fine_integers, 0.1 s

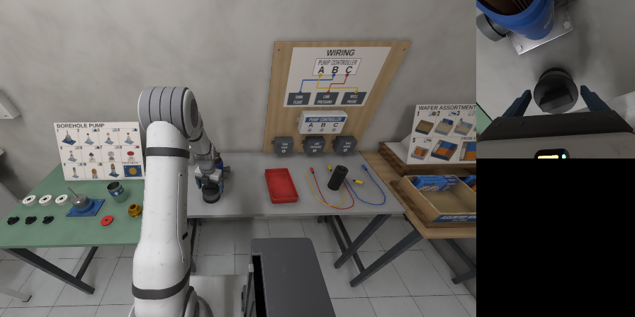R 40 -509 58, 0 0 -100, -95 30 0, 99. Base. Head -91 41. Camera -78 65 749, -2 -75 -66, -100 2 0
3962,-50927,5819,-18554,25300,27,9863,0,0,0,-15914,7196

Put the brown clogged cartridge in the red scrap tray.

3958,-50928,8302,-18568,25311,-2,9563,-19,-5,-6,-15911,7196
